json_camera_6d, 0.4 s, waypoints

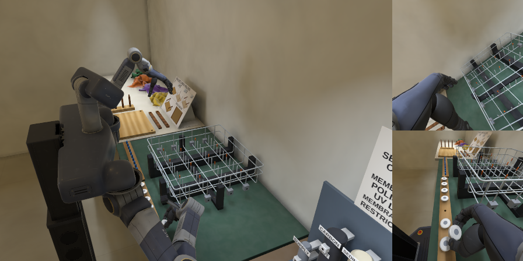R -127 388 1182, -52 77 38, 6 -41 91, 28, tips 16 24 124, 24 67 125, 7 67 125, -10 41 58, -22 41 53. L -190 -198 1493, 0 88 47, -92 18 -34, 96, tips 15 12 123, 21 -106 124, 4 -106 125, -13 -107 122, -28 -104 102. Base. Camera 986, 0 -88 -48
{"right": {"position": [-0.127, 0.388, 1.182], "rotation": [-0.854, -0.493, -0.166, 0.058, -0.407, 0.911], "gripper": 0.028, "thumb": [0.016, 0.024, 0.124], "index": [0.024, 0.067, 0.125], "middle": [0.007, 0.067, 0.125], "ring": [-0.010, 0.041, 0.058], "little": [-0.022, 0.041, 0.053]}, "left": {"position": [-0.190, -0.198, 1.493], "rotation": [0.387, 0.439, -0.811, -0.922, 0.180, -0.342], "gripper": 0.096, "thumb": [0.015, 0.012, 0.123], "index": [0.021, -0.106, 0.124], "middle": [0.004, -0.106, 0.125], "ring": [-0.013, -0.107, 0.122], "little": [-0.028, -0.104, 0.102]}, "base": [0.000, 0.000, 0.000]}

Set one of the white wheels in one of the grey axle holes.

{"right": {"position": [-0.088, 0.394, 1.167], "rotation": [-0.549, -0.836, 0.027, 0.342, -0.194, 0.920], "gripper": 0.013, "thumb": [0.016, 0.039, 0.120], "index": [0.022, 0.060, 0.123], "middle": [0.006, 0.060, 0.123], "ring": [-0.010, 0.042, 0.056], "little": [-0.022, 0.042, 0.051]}, "left": {"position": [-0.190, -0.198, 1.494], "rotation": [0.387, 0.439, -0.811, -0.922, 0.181, -0.342], "gripper": 0.096, "thumb": [0.015, 0.012, 0.123], "index": [0.021, -0.106, 0.124], "middle": [0.004, -0.106, 0.125], "ring": [-0.013, -0.107, 0.122], "little": [-0.028, -0.104, 0.102]}, "base": [0.000, 0.000, 0.000]}
